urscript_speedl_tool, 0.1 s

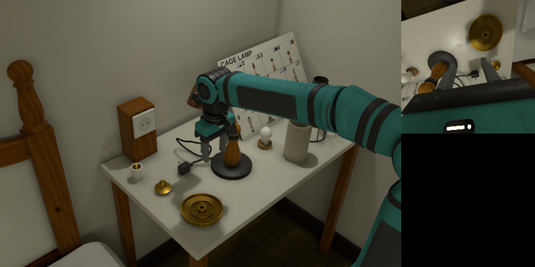R 45 770 953, 0 100 0, -75 0 -66, 58. Camera 938, 0 59 81, 100 -1 0

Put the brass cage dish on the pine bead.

speedl(in_tool([0.059, 0.148, 0.164, 0.00, 0.00, 0.00]), a=5)
rq_move(122)
